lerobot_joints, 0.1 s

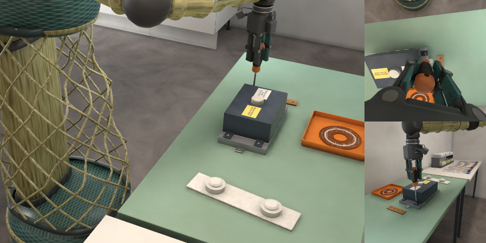R joints 84 19 85 92 -96 -83 97, 739 93 1009, 1 0 -100, 39 92 0, 30. Torso joints 805. Camera 1088 -1362 1701, -32 78 -54, 92 40 3
{"j1.pos": 84.4, "j2.pos": 18.8, "j3.pos": 84.9, "j4.pos": 92.3, "j5.pos": -96.1, "j6.pos": -83.2, "j7.pos": 96.8, "grip.pos": 27, "t1.pos": 804.5}

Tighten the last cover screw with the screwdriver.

{"j1.pos": 83.6, "j2.pos": 19.0, "j3.pos": 85.7, "j4.pos": 92.3, "j5.pos": -96.5, "j6.pos": -83.6, "j7.pos": 122.7, "grip.pos": 19, "t1.pos": 804.2}
